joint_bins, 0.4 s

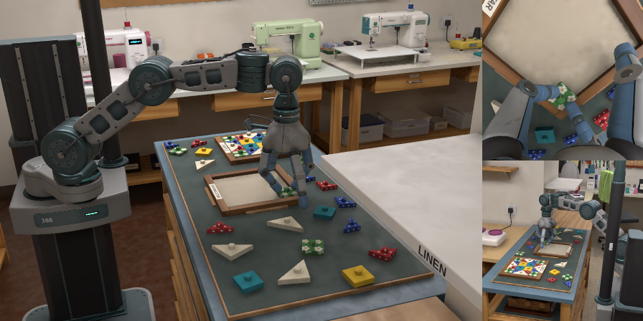R joints -29 -39 47 48 0 85 -22, 392 548 44, 0 0 -100, 0 100 0, 22, tips 0 -20 157, 108 0 150, 0 20 157, -108 0 150. Torso joints 499. Base. Camera 1373 183 547, -89 23 -39, 27 96 -4

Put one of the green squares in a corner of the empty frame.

128 129 129 128 128 128 130 32 128 124 129 136 128 122 128 133 129 119 128 122 128 128 128 128
